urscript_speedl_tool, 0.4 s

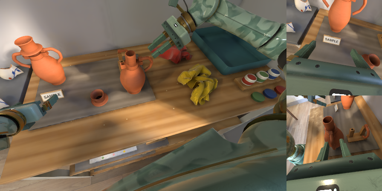R 38 289 390, -77 60 -23, -29 -1 96, 34. L -384 381 223, -23 57 79, 96 0 28, 110. Base. Camera 489, 0 84 55, 100 0 0

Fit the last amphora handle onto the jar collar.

speedl(in_tool([0.018, 0.184, 0.024, 0.00, -0.30, 0.04]), a=5) # right
rq_move(170) # right
speedl(in_tool([0.000, 0.000, 0.000, 0.00, 0.00, 0.00]), a=5) # left
rq_move(1) # left
set_base([0.000, 0.000, 0.000])
